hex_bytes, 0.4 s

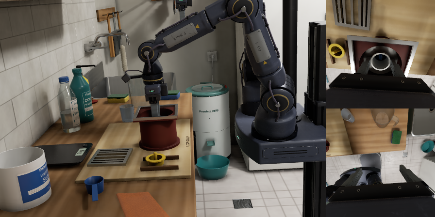R 77 128 1714, 0 100 0, 6 0 100, 110. L -55 387 1220, 0 100 0, 6 0 100, 57. Base. Camera 491, -2 28 96, 100 8 0

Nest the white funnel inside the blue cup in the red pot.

8008008008008008000007FB7FE8148008008005DC800800800
